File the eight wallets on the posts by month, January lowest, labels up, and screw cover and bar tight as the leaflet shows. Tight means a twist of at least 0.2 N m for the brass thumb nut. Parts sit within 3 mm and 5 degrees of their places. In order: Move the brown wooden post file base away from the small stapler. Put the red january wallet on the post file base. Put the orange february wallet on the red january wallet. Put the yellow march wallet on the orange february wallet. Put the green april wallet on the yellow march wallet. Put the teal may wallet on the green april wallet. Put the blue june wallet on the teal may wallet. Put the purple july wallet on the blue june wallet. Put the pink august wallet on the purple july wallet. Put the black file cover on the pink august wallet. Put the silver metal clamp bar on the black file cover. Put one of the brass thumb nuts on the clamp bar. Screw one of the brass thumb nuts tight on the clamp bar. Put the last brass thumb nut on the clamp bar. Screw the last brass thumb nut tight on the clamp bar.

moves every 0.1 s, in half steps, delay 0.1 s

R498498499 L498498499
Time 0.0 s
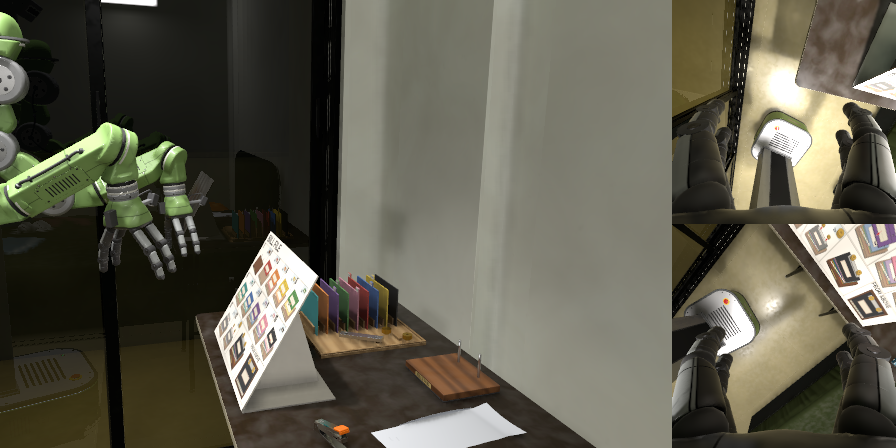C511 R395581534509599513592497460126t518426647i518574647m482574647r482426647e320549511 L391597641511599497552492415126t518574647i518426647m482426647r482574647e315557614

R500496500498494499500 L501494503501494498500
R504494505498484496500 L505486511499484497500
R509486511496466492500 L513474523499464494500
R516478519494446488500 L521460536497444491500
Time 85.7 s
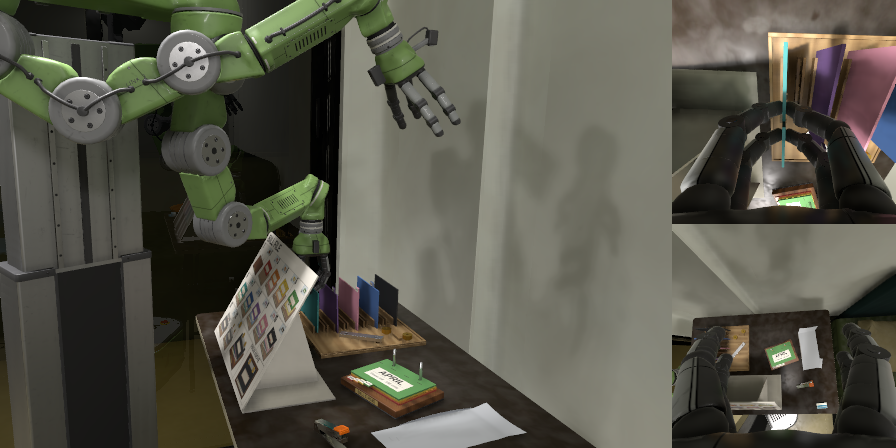C511 R537503512551583521530505405126t518426647i518574647m482574647r482426647e436482484 L483613608500600500595500533000t518506646i518493646m482494646r482507645e437559546

L523460421
L529464401
L537470387
L546476384499500497500
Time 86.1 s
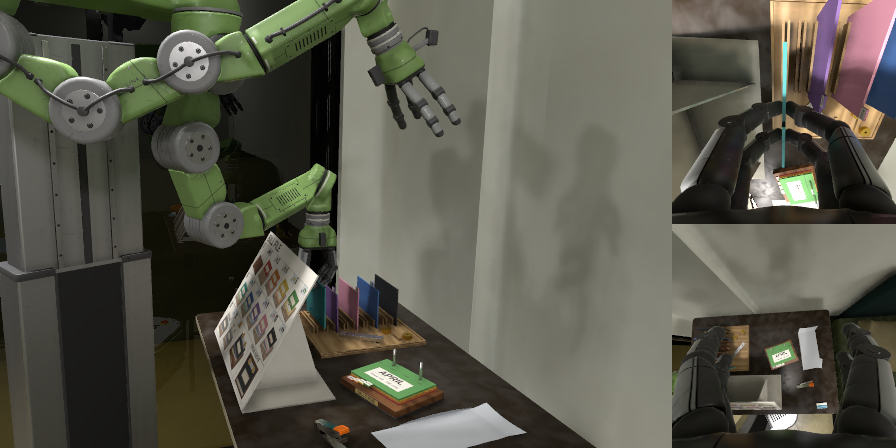C511 R537503512551583521530505405126t518426647i518574647m482574647r482426647e436482484 L488605592500600501595500533000t518506646i518493646m482494646r482507645e432558540

L555478388501498491500
L564480393502498487500
L575482398504498481500
L581482403504496476500
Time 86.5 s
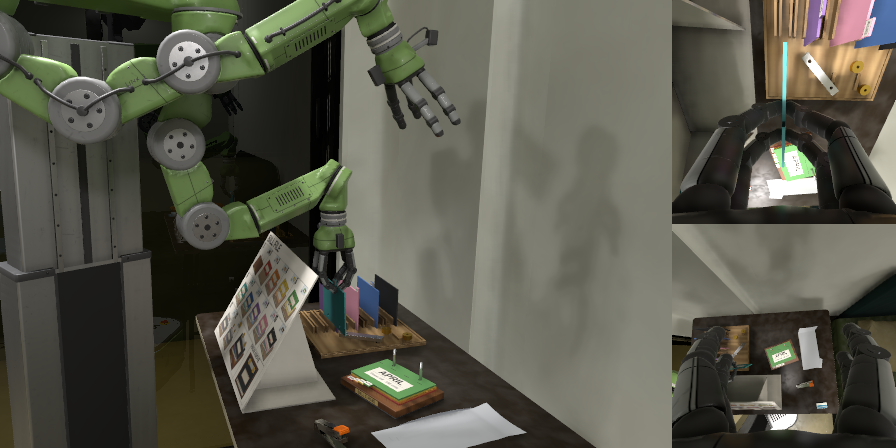C511 R537503512551583521530505405126t518426647i518574647m482574647r482426647e436482484 L500600568505600504594494533000t518506646i518493646m482494646r482507645e428558538

L585482405505496475500
L580486405508494471500
L574492403510490468500
L564498403516486463500
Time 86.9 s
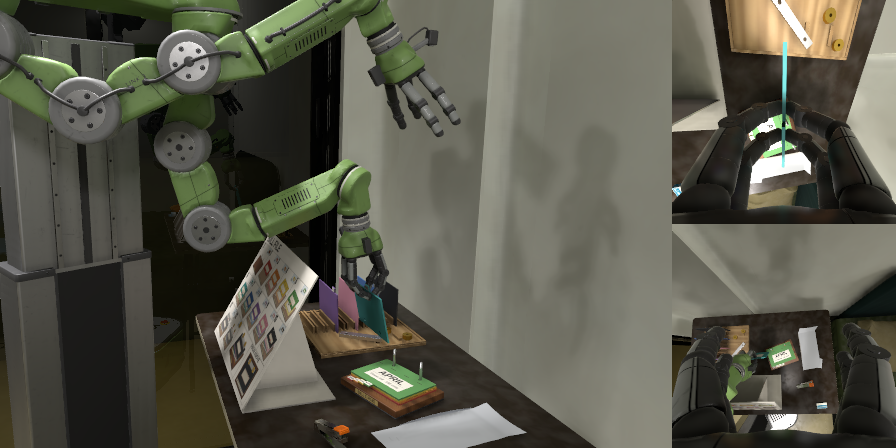C511 R537503512551583521530505405126t518426647i518574647m482574647r482426647e436482484 L518597548521597510590476536000t518506646i518493646m482494646r482507645e431560540

L552504403519484458500
L538510405520482453500
L525518410521482451500
L504528420524484451500
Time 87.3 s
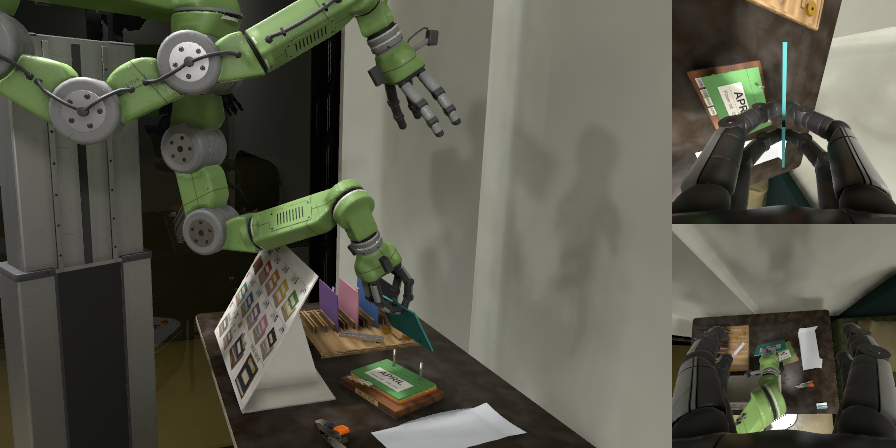C511 R537503512551583521530505405126t518426647i518574647m482574647r482426647e436482484 L531598528545585528575447540000t518506646i518493646m482494646r482507645e433561540

L483536433528486452500
L464544446530488453500
L449548458530492453500
L444548471529496454500
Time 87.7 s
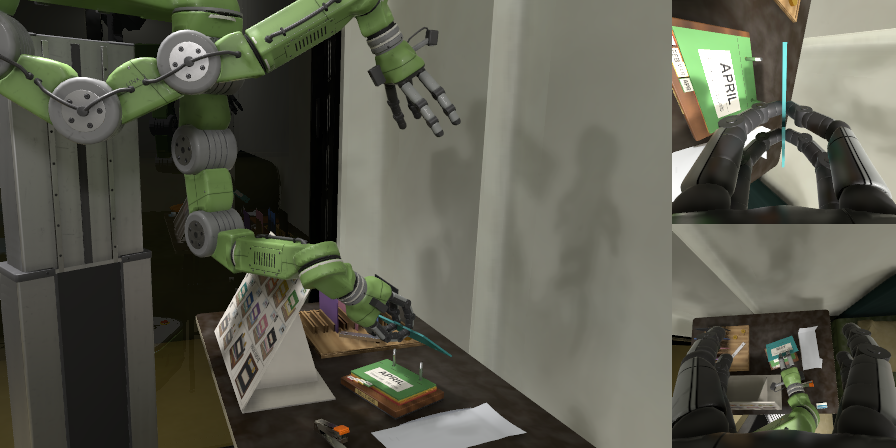C511 R537503512551583521530505405126t518426647i518574647m482574647r482426647e436482484 L529605514566557550547418532000t518506646i518493646m482494646r482507645e434563538

L448550484528498459500
L457548492524500465500
L468544500518502474500
L479536505511502484500
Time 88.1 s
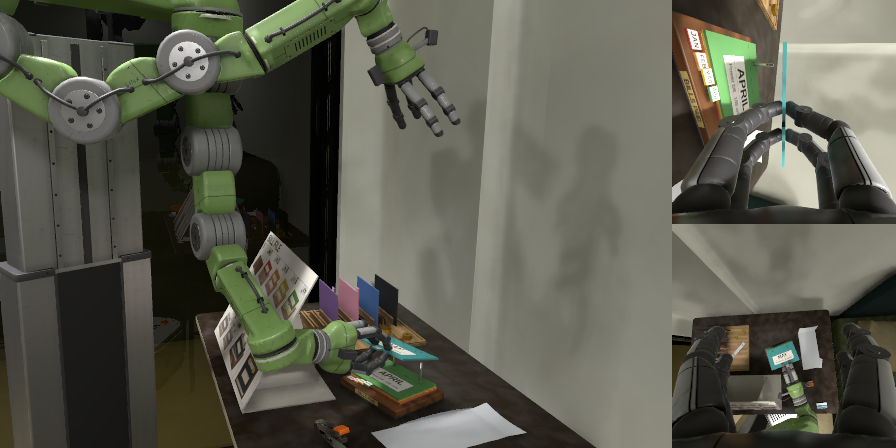C511 R537503512551583521530505405126t518426647i518574647m482574647r482426647e436482484 L519614510577523560518403514000t518506646i518493646m482494646r482507645e437563531

L489524505
L496512502
L497504501
hold
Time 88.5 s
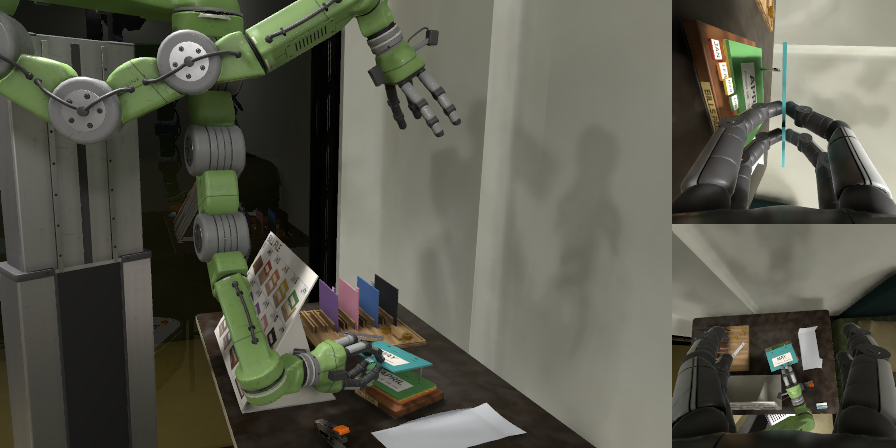C511 R537503512551583521530505405126t518426647i518574647m482574647r482426647e436482484 L517620511579514560511401509000t518506646i518493646m482494646r482507645e439562526

hold
hold
L504500505
L508500510
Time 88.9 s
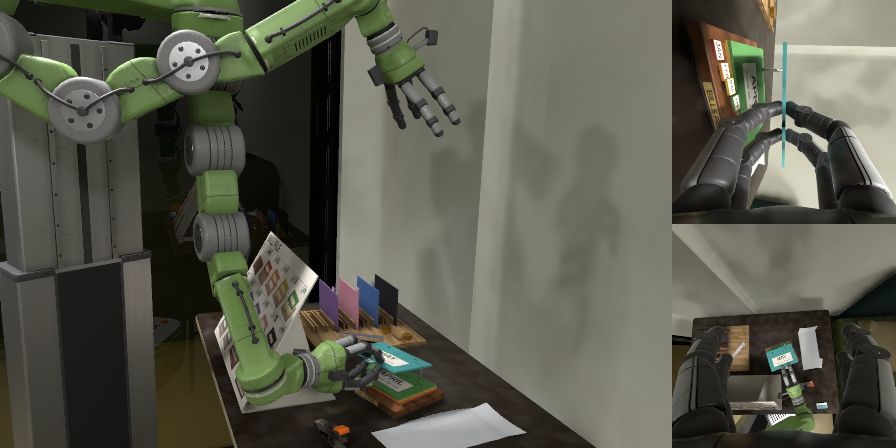C511 R537503512551583521530505405126t518426647i518574647m482574647r482426647e436482484 L517620511579514560511401509000t518506646i518493646m482494646r482507645e439562526

L511502515
L513502516501502498500
L509504511
L502506504500500500500
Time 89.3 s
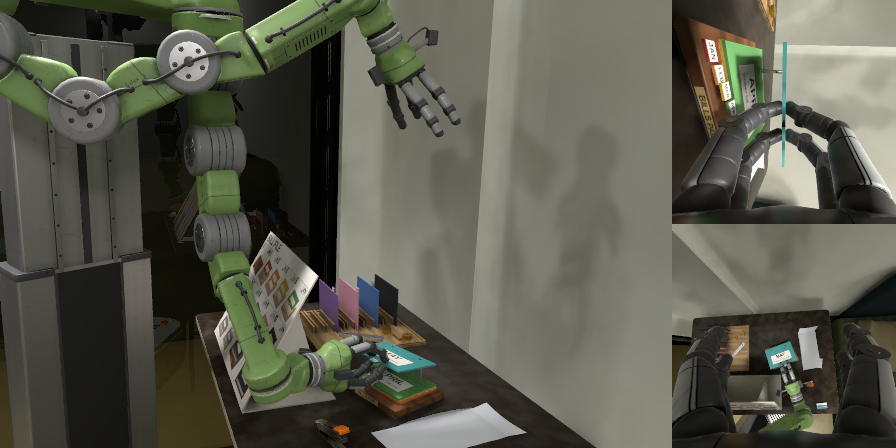C511 R537503512551583521530505405126t518426647i518574647m482574647r482426647e436482484 L519621514579514559511401509000t518506646i518493646m482494646r482507645e440562527

L498510499496500502500
L497516501497500505500
L499518502493500510500
L502516501488500514500t500482490i500527484m500527484r500474485
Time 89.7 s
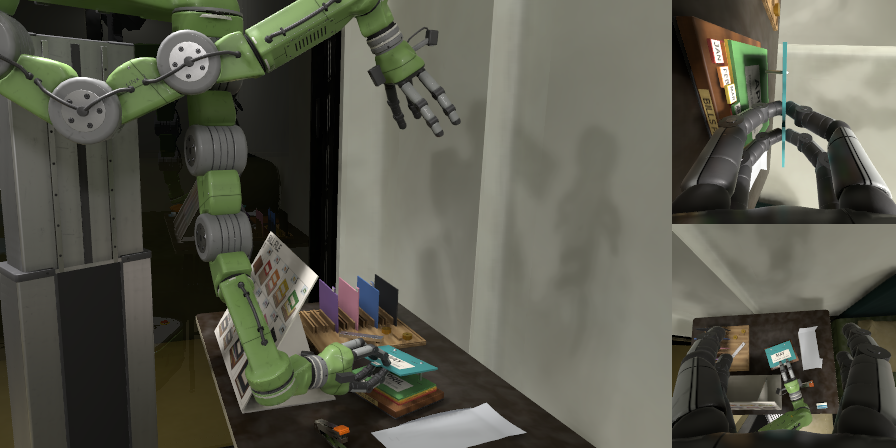C511 R537503512551583521530505405126t518426647i518574647m482574647r482426647e436482484 L520624514579516559513401510000t518506646i518493646m482494646r482507645e441562526

L501512503489500512500t500494497i500510496m500510496r500490496
L499506502495500507500t500501500i500499500m500499500r500501500
L497504501t500501500i500499500m500499500r500501500
L499502502499500502500t500501500i500499500m500499500r500501500
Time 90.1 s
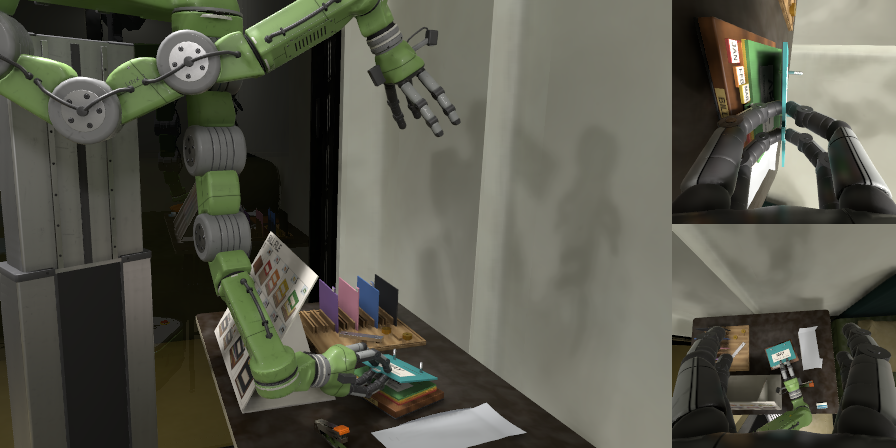C511 R537503512551583521530505405126t518426647i518574647m482574647r482426647e436482484 L520627514577526558520403516000t518508646i518492646m482492647r482508646e439562528

Lt500502500i500498500m500499500r500502500
Lt500503500i500496500m500497500r500503500
Lt500503499m500497499r500503499
Li500495500m500498499
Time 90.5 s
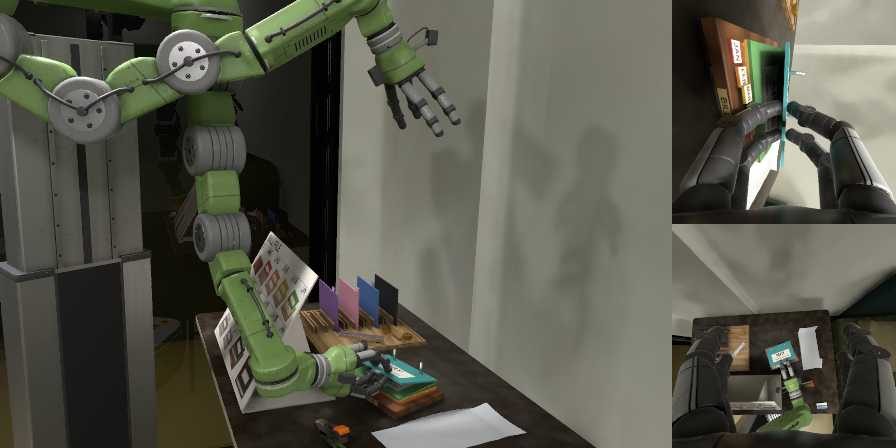C511 R537503512551583521530505405126t518426647i518574647m482574647r482426647e436482484 L520627514577527558521404517003t518510646i518492646m482490647r482510646e439562529

Lt500500499i500494501r500501500
L497500501500500500500t500499500i500494501r500499500
L499500502497500505500i500493501r500499500
L499500502492500512500
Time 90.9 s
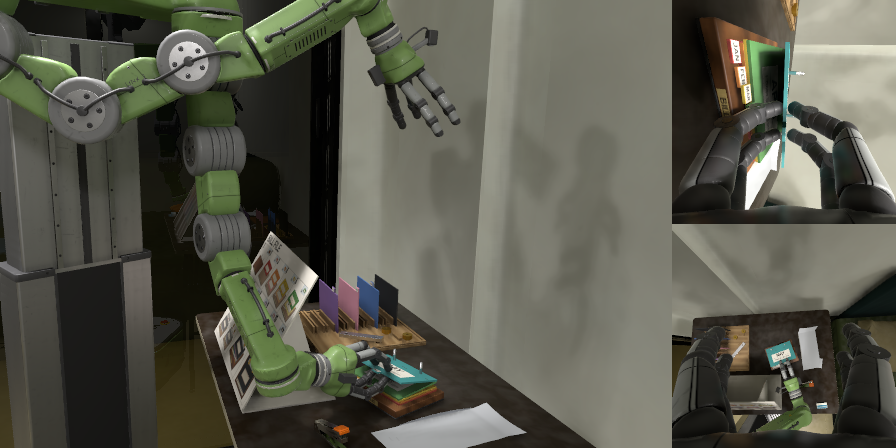C511 R537503512551583521530505405126t518426647i518574647m482574647r482426647e436482484 L521627514577528558522404517004t518511645i518491645m482488646r482512646e439562529

L501502503482498522500i500492502
L502502504476498532500
L498502503472498537500i500491503
L494502498472498537500
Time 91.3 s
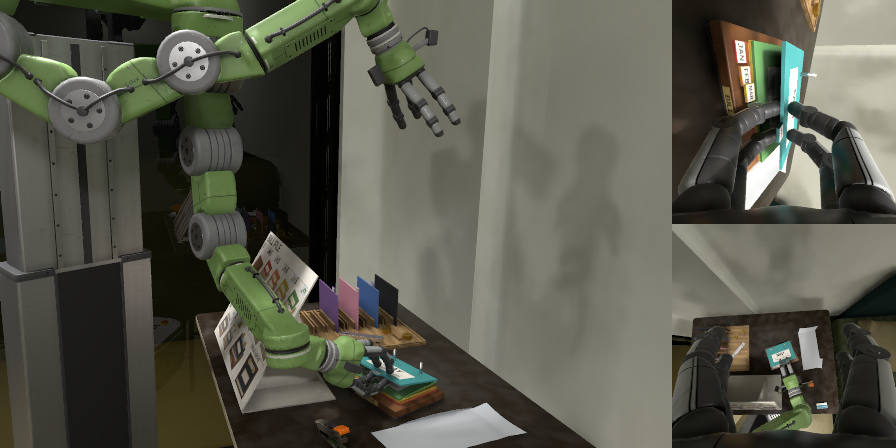C511 R537503512551583521530505405126t518426647i518574647m482574647r482426647e436482484 L521628515569549553539413530005t518511645i518490645m482488646r482511645e436563535

L485498490474498531500i500492503
L478492482479498524500
L479474481484500520500
L487454487486502520500i500502499
